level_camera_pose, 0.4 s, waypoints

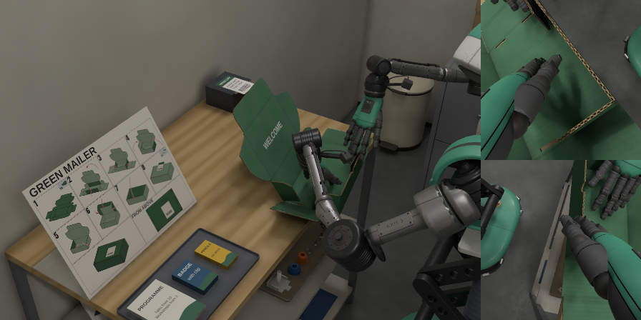R 400 1076 1524, 37 92 12, -64 35 -68, 33, tips 55 104 74, 31 146 94, 5 158 96, -17 143 100, -40 123 85. L 200 1133 1319, -10 95 -30, -43 -31 -85, 32, tips 56 -104 74, 27 -143 96, -1 -158 96, -17 -145 97, -40 -120 88. Base. Camera 1954, 0 60 80, 100 1 0
R600769631537592512436535432033t500500500i500500500m500500500r500500500l500500500 L550783580490595470457469415032t500500500i500500500m500500500r500500500l500500500 B500500500

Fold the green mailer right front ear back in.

R604772646541591507426538444033i489503495m501498503r500503496l500499500 L550785579489593465457464418016i500499500m508512514l499498497
